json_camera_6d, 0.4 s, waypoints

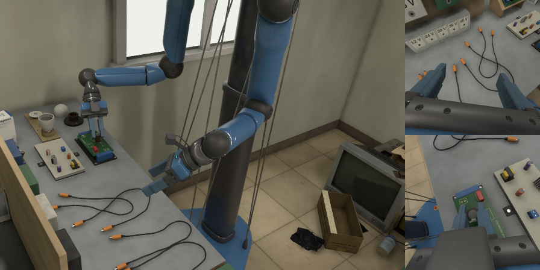R -390 -1 1456, 20 97 -15, -92 12 -38, 21. L -148 132 1122, -83 48 27, 6 -42 91, 94. Base. Camera 901, 11 -84 -54
{"right": {"position": [-0.390, -0.001, 1.456], "rotation": [0.352, -0.216, -0.911, -0.915, 0.124, -0.384], "gripper": 0.021}, "left": {"position": [-0.148, 0.132, 1.122], "rotation": [-0.550, -0.771, -0.321, 0.057, -0.419, 0.906], "gripper": 0.094}, "base": [0.000, 0.000, 0.000]}

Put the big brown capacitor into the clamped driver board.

{"right": {"position": [-0.376, 0.001, 1.460], "rotation": [0.500, -0.243, -0.831, -0.797, 0.247, -0.551], "gripper": 0.017}, "left": {"position": [-0.148, 0.132, 1.122], "rotation": [-0.550, -0.771, -0.322, 0.057, -0.419, 0.906], "gripper": 0.094}, "base": [0.000, 0.000, 0.000]}
